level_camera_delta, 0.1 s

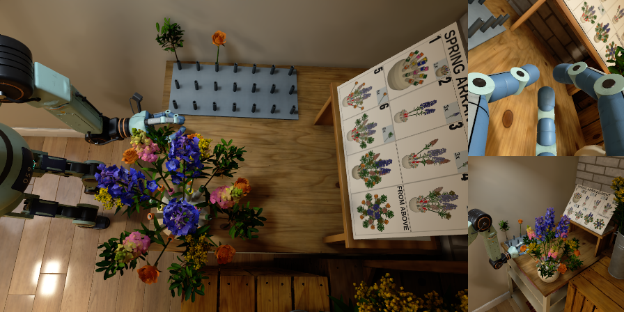R -127 836 384, 99 -8 7, 4 -36 -93, 16, tips 0 -16 146, 14 8 147, -14 8 147. Base. Camera 955, 4 95 32, 100 -4 0

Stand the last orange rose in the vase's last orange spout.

R513499541506483507499t500500500i500500500m500500500 B500500500
